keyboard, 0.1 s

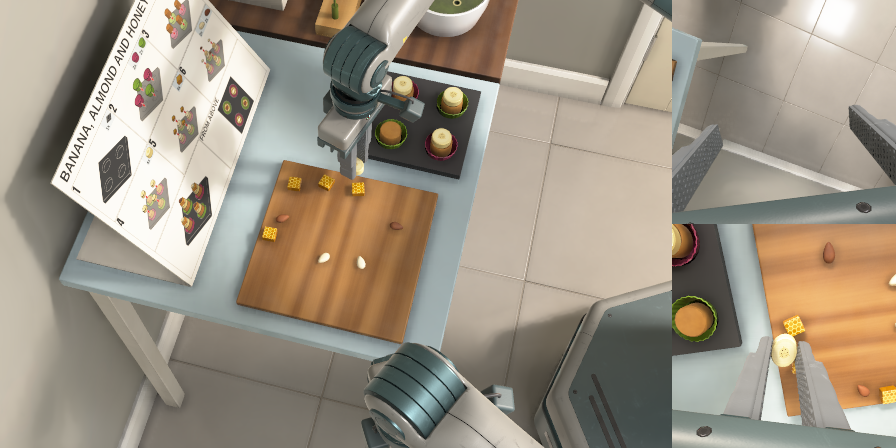R 3 1232 724, -1 100 -1, -53 -1 -85, 24. L 54 1047 228, 0 100 0, 27 0 -96, 128. Base. Camera 1307, -2 89 45, 100 2 0

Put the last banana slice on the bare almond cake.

R> d13 f1 w18 x1
